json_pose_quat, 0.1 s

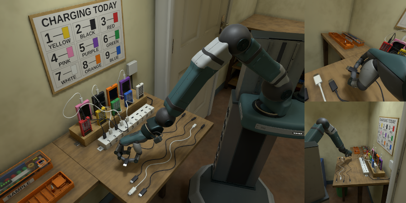R 405 -550 46, 45 -10 -89, 4 -99 13, 6, tips 17 29 106, 19 56 107, 7 45 63. Base. Camera 936 -322 749, -79 -18 -59, -23 97 0
{"arm": {"position": [0.405, -0.550, 0.046], "rotation": [0.059, 0.971, 0.032, 0.229], "gripper": 0.006, "thumb": [0.017, 0.029, 0.106], "index": [0.019, 0.056, 0.107], "middle": [0.007, 0.045, 0.063]}, "base": [0.000, 0.000, 0.000]}

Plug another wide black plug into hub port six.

{"arm": {"position": [0.392, -0.552, 0.053], "rotation": [0.101, 0.975, 0.123, 0.153], "gripper": 0.000, "thumb": [0.018, 0.032, 0.105], "index": [0.020, 0.052, 0.107], "middle": [0.007, 0.045, 0.064]}}
